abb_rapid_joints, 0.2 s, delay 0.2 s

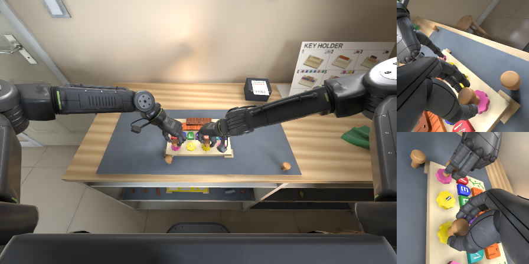R joints 100 33 -127 118 48 -31 55, 442 -34 67, -1 -2 -100, 59 81 -2, 28, tips 14 19 105, 20 60 105, 5 60 105, -8 35 47, -18 35 43. L joints 94 41 -119 100 126 -44 -68, 445 95 69, 0 2 -100, 25 97 2, 28, tips 13 -19 104, 21 -59 105, 5 -59 105, -9 -36 47, -18 -35 42. Torso joints 733. Base. Head 0 54. Camera 127 0 573, 59 0 -81, 0 -100 0
T_ROB_R: MoveAbsJ [100.4,32.9,-127.2,117.5,48.3,-30.9,55.3], vmax, fine, tool0;
T_ROB_R: g_MoveTo 27.9;
T_ROB_R: Set_thumb [14.2,19.4,105.0];
T_ROB_R: Set_index [20.3,59.6,104.7];
T_ROB_R: Set_middle [4.8,60.2,105.1];
T_ROB_R: Set_ring [-8.4,35.2,47.0];
T_ROB_R: Set_little [-18.3,35.0,42.8];
T_ROB_L: MoveAbsJ [94.2,40.8,-118.5,100.4,125.6,-43.9,-68.1], vmax, fine, tool0;
T_ROB_L: g_MoveTo 27.8;
T_ROB_L: Set_thumb [13.5,-18.8,104.3];
T_ROB_L: Set_index [20.6,-59.3,105.1];
T_ROB_L: Set_middle [4.5,-59.2,104.8];
T_ROB_L: Set_ring [-8.7,-35.9,46.8];
T_ROB_L: Set_little [-18.4,-35.2,42.4];
Set_torso [732.6];
Set_base [0.0,0.0,0.0];
Set_head [0.1,53.9];

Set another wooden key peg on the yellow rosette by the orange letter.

T_ROB_R: MoveAbsJ [102.2,32.1,-129.2,108.5,103.4,-19.6,-18.9], vmax, fine, tool0;
T_ROB_R: g_MoveTo 27.0;
T_ROB_R: Set_thumb [14.2,19.0,105.0];
T_ROB_R: Set_index [20.3,59.5,104.6];
T_ROB_R: Set_middle [4.7,58.0,104.3];
T_ROB_R: Set_ring [-8.7,35.8,46.6];
T_ROB_R: Set_little [-17.9,34.6,43.2];
T_ROB_L: MoveAbsJ [103.4,42.5,-131.0,111.6,105.9,-22.1,-25.9], vmax, fine, tool0;
T_ROB_L: g_MoveTo 28.4;
T_ROB_L: Set_thumb [13.3,-18.4,104.3];
T_ROB_L: Set_index [19.6,-60.4,105.1];
T_ROB_L: Set_middle [5.6,-60.2,104.8];
T_ROB_L: Set_ring [-8.6,-34.9,52.5];
T_ROB_L: Set_little [-18.6,-33.3,46.6];
Set_torso [731.7];
Set_base [0.0,0.1,0.0];
